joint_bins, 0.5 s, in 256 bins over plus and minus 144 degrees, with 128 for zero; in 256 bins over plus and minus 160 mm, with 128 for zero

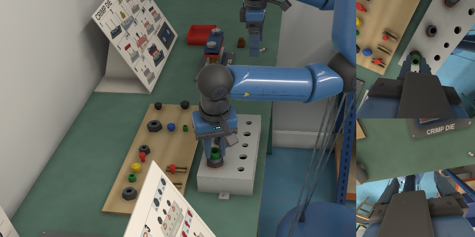R joints -14 -16 130 0 -114 14, 315 -159 130, 0 0 -100, 0 -100 0, 94. L joints 29 -7 113 14 -107 -94, 370 315 86, 8 -22 -97, -94 -35 0, 25. Torso joints 810. Base. Camera 181 1307 857, 22 -80 -55, -97 -21 -8

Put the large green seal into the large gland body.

128 128 128 128 128 128 255 127 128 128 126 128 129 0 128 128 128 128
